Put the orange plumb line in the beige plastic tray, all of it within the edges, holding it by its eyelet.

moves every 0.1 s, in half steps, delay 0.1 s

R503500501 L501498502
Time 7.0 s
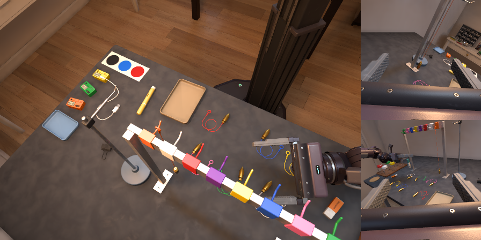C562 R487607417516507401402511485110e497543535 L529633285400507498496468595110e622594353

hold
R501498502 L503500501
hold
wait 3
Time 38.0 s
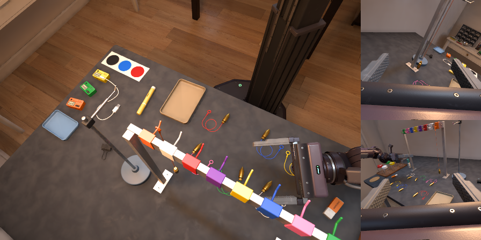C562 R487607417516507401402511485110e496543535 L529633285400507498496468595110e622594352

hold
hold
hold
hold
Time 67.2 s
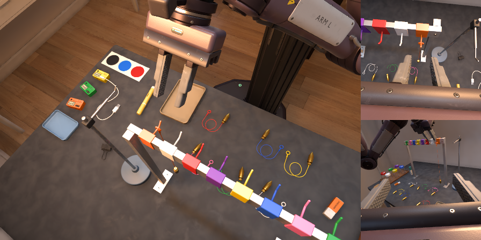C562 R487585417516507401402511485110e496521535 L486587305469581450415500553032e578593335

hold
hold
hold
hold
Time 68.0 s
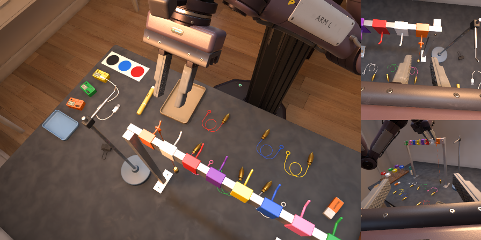C562 R487585417516507401402511485110e496521535 L486587305469581450415500553032e578593335

hold
hold
hold
hold
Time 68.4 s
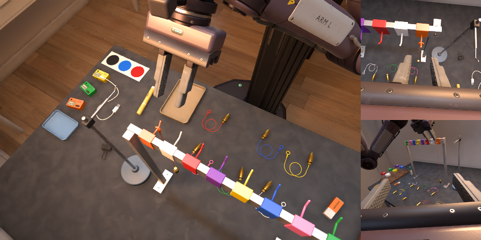C562 R487585417516507401402511485110e496521535 L486587305469581450415500553032e578593335

hold
hold
hold
hold
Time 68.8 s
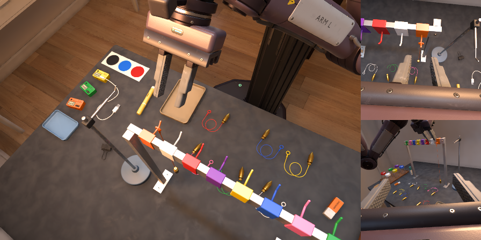C562 R487585417516507401402511485110e496521535 L486587305469581450415500553032e578593335

hold
hold
hold
hold
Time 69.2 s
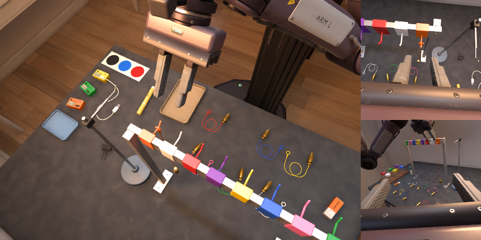C562 R487585417516507401402511485110e496521535 L486587305469581450415500553032e578593335

hold
hold
hold
hold
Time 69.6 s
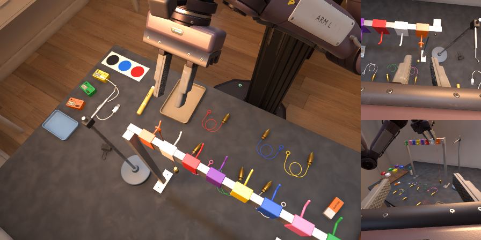C562 R487585417516507401402511485110e496521535 L486587305469581450415500553032e578593335

hold
hold
hold
hold
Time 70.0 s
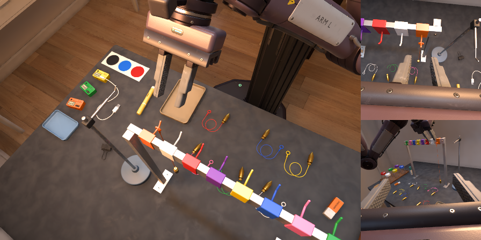C562 R487585417516507401402511485110e496521535 L486587305469581450415500553032e578593335

hold
hold
hold
hold
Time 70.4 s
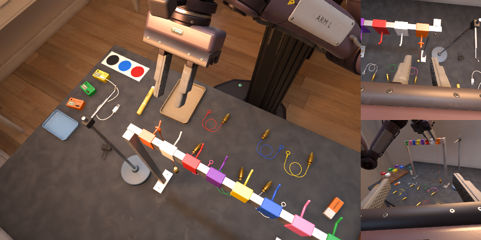C562 R487585417516507401402511485110e496521535 L486587305469581450415500553032e578593335

hold
hold
hold
hold
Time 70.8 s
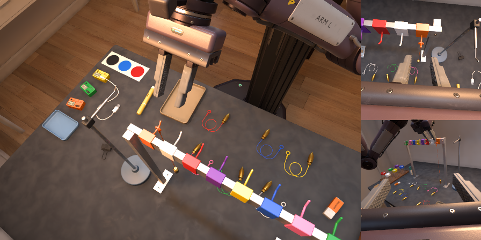C562 R487585417516507401402511485110e496521535 L486587305469581450415500553032e578593335

hold
hold
hold
hold
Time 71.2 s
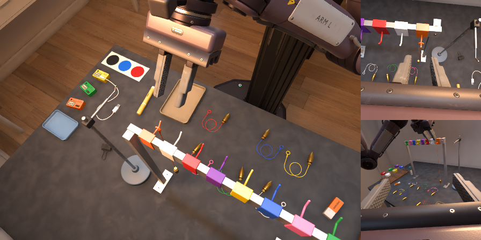C562 R487585417516507401402511485110e496521535 L486587305469581450415500553032e578593335

hold
hold
hold
hold
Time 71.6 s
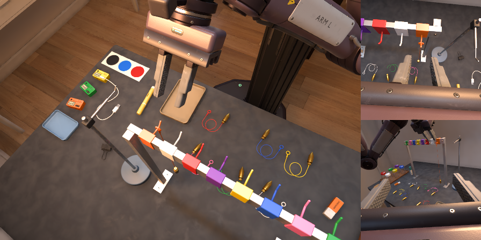C562 R487585417516507401402511485110e496521535 L486587305469581450415500553032e578593335

hold
hold
hold
hold
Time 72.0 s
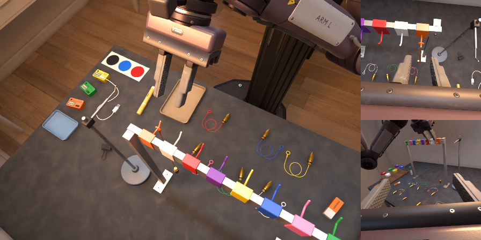C562 R487585417516507401402511485110e496521535 L486587305469581450415500553032e578593335

hold
hold
L500504491503500498500
L493510483509500495500
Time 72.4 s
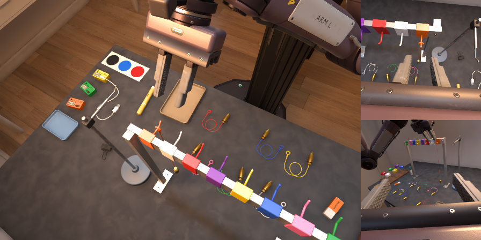C562 R487585417516507401402511485110e496521535 L486587305469581450415500553032e577594336

L489516476512500493500
L487520473514500492500
L486524476512500493500
L490526478510500494500
